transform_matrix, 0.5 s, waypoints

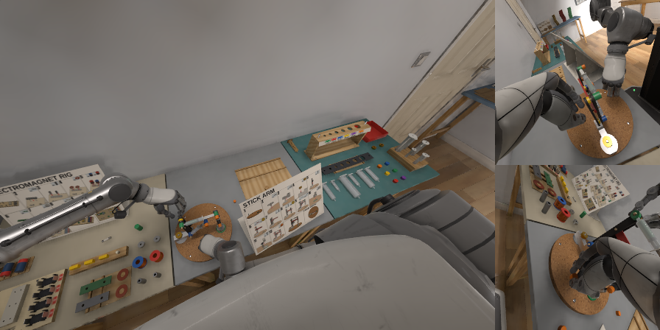R 323 43 66, 12 -10 -99, 74 68 2, 6, tips 17 38 134, 26 62 135, 6 59 135, -11 46 61. L 467 130 214, -21 1 -98, 6 100 0, 11, tips 16 -37 134, 25 -64 136, 7 -64 135, -11 -65 131. Base. Head -24 52. Camera 123 -30 856, 56 -25 -79, -41 -91 0
right matrix: -0.666 0.736 0.122 0.323 0.730 0.676 -0.097 0.043 -0.154 0.025 -0.988 0.066; gripper: 0.006; thumb: 0.017 0.038 0.134; index: 0.026 0.062 0.135; middle: 0.006 0.059 0.135; ring: -0.011 0.046 0.061
left matrix: -0.976 0.062 -0.210 0.467 0.061 0.998 0.010 0.130 0.210 -0.003 -0.978 0.214; gripper: 0.011; thumb: 0.016 -0.037 0.134; index: 0.025 -0.064 0.136; middle: 0.007 -0.064 0.135; ring: -0.011 -0.065 0.131
base: 0.000 0.000 0.000
head: -0.420 0.908

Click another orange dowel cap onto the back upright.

right matrix: -0.727 0.569 0.385 0.328 0.510 0.822 -0.254 0.056 -0.461 0.011 -0.887 0.089; gripper: 0.000; thumb: 0.017 0.047 0.131; index: 0.024 0.056 0.133; middle: 0.007 0.055 0.133; ring: -0.011 0.046 0.060
left matrix: -0.976 0.062 -0.210 0.467 0.061 0.998 0.011 0.131 0.210 -0.002 -0.978 0.214; thumb: 0.017 -0.037 0.134
base: 0.000 0.001 0.000
